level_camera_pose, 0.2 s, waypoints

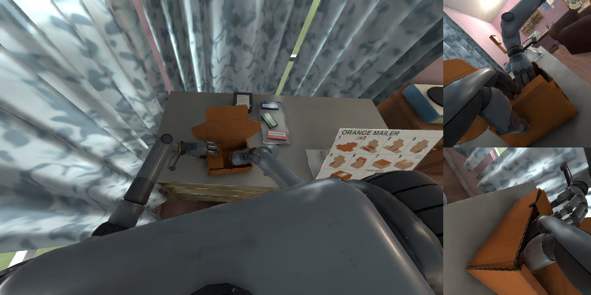R 82 728 312, -5 93 38, -99 -1 -11, 0, tips 15 41 122, 24 51 123, 6 52 124, -13 52 121. L -59 674 316, 47 87 13, -87 48 -9, 51, tips 17 -15 124, 27 -83 125, 6 -83 125, -15 -78 121. Base. Head -14 62. Camera 1528, 0 88 47, 100 0 0
R520682328495593538401499489000t500500500i500500500m500500500r500500500 L485668329547587513413548491051t500500500i500500500m500500500r500500500 B500500500 E500500

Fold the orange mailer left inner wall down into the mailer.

R522685328496593537401500489000t500503499i500505502m500500499 L485671330533594514406534491049t500497500i500499500m500499500r500505500
